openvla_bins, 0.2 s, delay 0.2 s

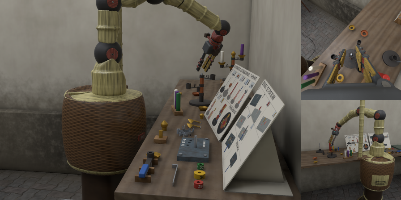R 292 -184 2116, -27 67 69, 87 -13 47, 35. Camera 499, -1 -98 -22

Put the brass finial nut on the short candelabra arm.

116 139 102 121 106 118 84
